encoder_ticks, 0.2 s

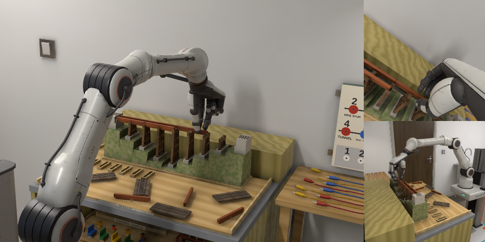R joints 3 29 66 -10 53 -21, 821 -8 1047, 3 0 -100, 100 3 3, 17, tips 22 47 177, 34 86 178, 9 86 178, -14 57 90, -31 56 80. Torso joints 428. Base. Camera -714 -717 1597, 85 43 -30, 46 -89 3
2084,2383,2802,1936,2654,1807,17,22,47,177,34,86,178,9,86,178,-14,57,90,-31,56,80,428,0,0,2048

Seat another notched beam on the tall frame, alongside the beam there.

2079,2329,2851,1943,2661,1791,17,22,47,177,34,86,178,9,86,178,-14,57,93,-30,56,82,428,0,0,2048
